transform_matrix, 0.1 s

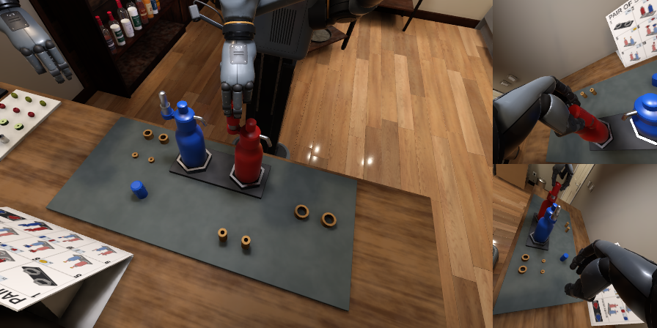R 532 -431 307, 1 1 -100, 51 86 1, 30, tips 17 24 124, 26 70 124, 6 70 125, -13 40 67. L 507 9 306, 0 0 -100, -94 -33 0, 24, tips 17 -26 124, 25 -66 125, 6 -67 125, -14 -43 56. Base. Camera 910 147 704, -54 -13 -83, -28 96 4
right matrix: -0.863 0.506 0.006 0.532 0.506 0.863 0.005 -0.431 -0.002 0.007 -1.000 0.307; gripper: 0.030; thumb: 0.017 0.024 0.124; index: 0.026 0.070 0.124; middle: 0.006 0.070 0.125; ring: -0.013 0.040 0.067
left matrix: 0.334 -0.943 0.001 0.507 -0.943 -0.334 0.004 0.009 -0.004 -0.002 -1.000 0.306; gripper: 0.024; thumb: 0.017 -0.026 0.124; index: 0.025 -0.066 0.125; middle: 0.006 -0.067 0.125; ring: -0.014 -0.043 0.056
base: 0.000 0.000 0.000

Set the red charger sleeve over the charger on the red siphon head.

right matrix: -0.862 0.508 0.007 0.532 0.508 0.862 0.004 -0.431 -0.004 0.007 -1.000 0.307; index: 0.025 0.070 0.124
left matrix: -0.106 -0.994 0.006 0.507 -0.994 0.106 0.000 0.009 -0.001 -0.006 -1.000 0.306; gripper: 0.009; thumb: 0.020 -0.052 0.115; index: 0.024 -0.053 0.121; middle: 0.006 -0.054 0.120; ring: -0.013 -0.043 0.056
